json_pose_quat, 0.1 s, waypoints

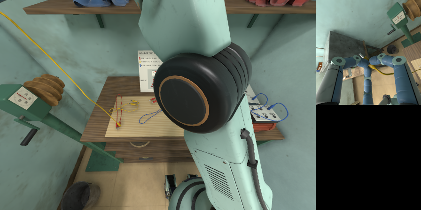R 277 519 1491, -34 75 -56, 24 -51 -83, 7, tips 0 -8 130, 12 5 134, -12 5 133. Base. Camera 47 209 1521, 60 -1 -80, -1 -100 0
{"arm": {"position": [0.277, 0.519, 1.491], "rotation": [0.456, -0.864, -0.190, 0.098], "gripper": 0.007, "thumb": [0.000, -0.008, 0.130], "index": [0.012, 0.005, 0.134], "middle": [-0.012, 0.005, 0.133]}, "base": [0.000, 0.000, 0.000]}

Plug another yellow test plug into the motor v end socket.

{"arm": {"position": [0.276, 0.519, 1.490], "rotation": [0.452, -0.866, -0.194, 0.093], "gripper": 0.000, "thumb": [0.000, -0.007, 0.130], "index": [0.003, 0.004, 0.128], "middle": [-0.004, 0.004, 0.127]}}
